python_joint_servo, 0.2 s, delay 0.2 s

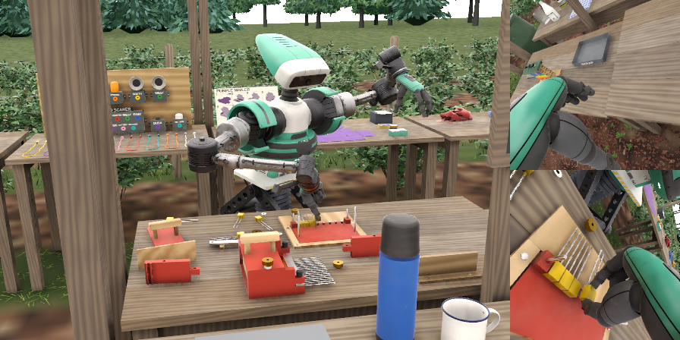R joints 77 77 -73 108 126 -85 -124, 397 -248 884, 23 30 -92, -80 59 0, 7, tips 15 31 124, 15 62 125, 7 45 62, -10 42 56, -22 42 51. L joints 121 68 -70 121 88 -98 51, 441 232 1153, 0 0 -100, -100 0 0, 96, tips 15 12 123, 21 -106 124, 4 -106 125, -13 -107 122, -28 -104 102. Torso joints 206. Base. Camera 1408 -1511 1505, -69 67 -28, 71 71 -3
right.servo_j([1.340, 1.348, -1.266, 1.891, 2.198, -1.481, -2.162])
right.gripper.move(0.007)
right.move_thumb(0.015, 0.031, 0.124)
right.move_index(0.015, 0.062, 0.125)
right.move_middle(0.007, 0.045, 0.062)
right.move_ring(-0.010, 0.042, 0.056)
right.move_little(-0.022, 0.042, 0.051)
left.servo_j([2.111, 1.190, -1.218, 2.106, 1.531, -1.704, 0.896])
left.gripper.move(0.096)
left.move_thumb(0.015, 0.012, 0.123)
left.move_index(0.021, -0.106, 0.124)
left.move_middle(0.004, -0.106, 0.125)
left.move_ring(-0.013, -0.107, 0.122)
left.move_little(-0.028, -0.104, 0.102)
torso.move(0.206)
base.move(0.000, 0.000, 0.000)

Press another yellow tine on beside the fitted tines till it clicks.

right.servo_j([1.332, 1.338, -1.268, 1.876, 2.201, -1.485, -2.190])
right.gripper.move(0.000)
right.move_thumb(0.018, 0.050, 0.118)
right.move_index(0.018, 0.043, 0.118)
right.move_ring(-0.011, 0.042, 0.057)
right.move_little(-0.022, 0.042, 0.050)
